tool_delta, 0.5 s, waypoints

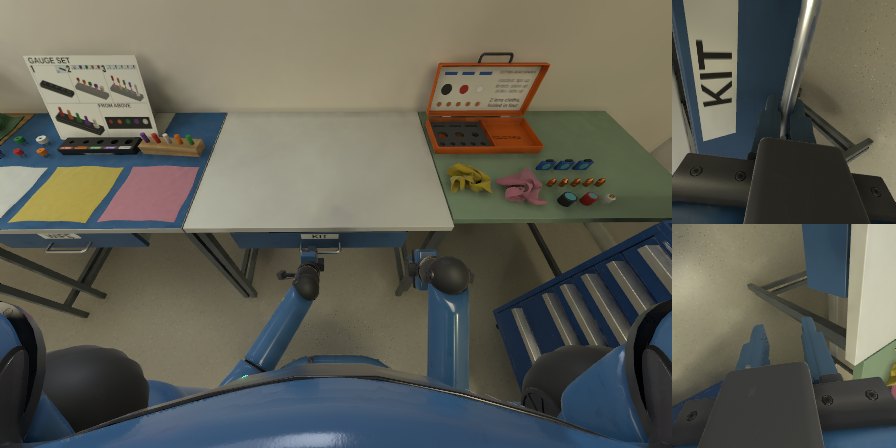R 218 658 300, 0 87 48, 0 -48 87, 36. L -84 803 424, -1 58 82, 1 82 -58, 12. Base. Head 0 56. Camera 1499, 0 83 56, 100 0 0

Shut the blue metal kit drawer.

R499500501500500500500 L503494509500501501497 B500500500 E500500
